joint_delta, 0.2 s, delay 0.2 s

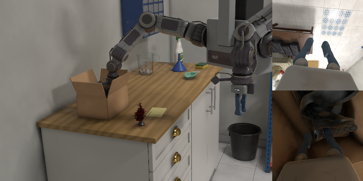R joints 120 45 4 79 29 -20 96, 399 -496 56, 10 -15 -98, 49 -85 18, 34. L joints 155 32 13 124 40 -29 -90, 328 282 194, -1 0 -100, -93 -37 1, 24. Torso joints 588. Base. Camera 1191 1025 592, -51 -82 -28, -84 54 -5

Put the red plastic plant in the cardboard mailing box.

R626474445464568308421501
